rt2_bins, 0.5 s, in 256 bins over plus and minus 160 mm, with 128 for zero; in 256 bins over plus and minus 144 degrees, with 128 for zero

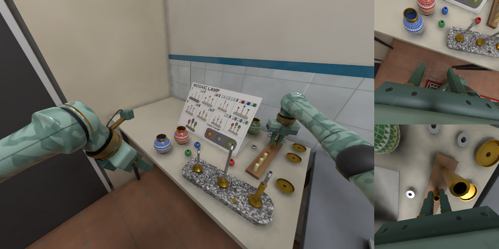R 626 -507 56, 0 -1 -100, -42 -91 1, 15. L 495 88 161, 33 -36 -87, -73 -69 1, 54. Base. Head -8 32. Camera 215 -13 461, 84 -12 -53, -14 -99 0

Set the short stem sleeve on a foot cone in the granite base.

0 116 173 187 128 128 128 255 128 128 128 128 128 128 131 128 128 128 128 128
